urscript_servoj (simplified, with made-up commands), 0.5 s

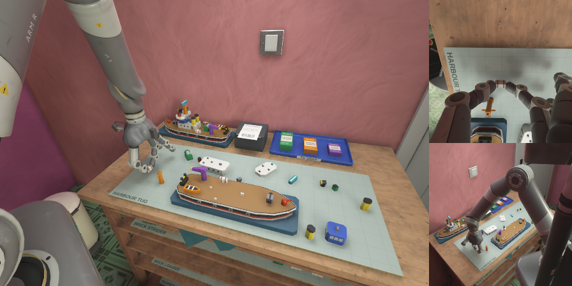R joints -27 34 21 113 -31 42 26, 414 345 52, 0 0 -100, 91 41 0, 18, tips 0 -21 176, 30 112 167, 0 20 178, -30 112 167. Torso joints 703. Base. Camera 191 -269 505, 56 64 -53, 73 -68 -5
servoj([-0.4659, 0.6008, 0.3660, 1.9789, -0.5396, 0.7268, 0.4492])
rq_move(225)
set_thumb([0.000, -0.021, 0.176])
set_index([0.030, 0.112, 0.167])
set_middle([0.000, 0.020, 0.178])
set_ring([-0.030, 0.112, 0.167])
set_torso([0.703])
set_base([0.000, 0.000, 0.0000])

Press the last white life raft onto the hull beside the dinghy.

servoj([-0.3556, 0.3889, 0.2971, 2.1036, -0.3867, 0.7733, 0.6309])
rq_move(249)
set_thumb([0.000, -0.014, 0.173])
set_index([0.030, 0.098, 0.175])
set_middle([0.000, 0.008, 0.174])
set_ring([-0.030, 0.104, 0.172])
set_base([0.000, 0.000, -0.0001])
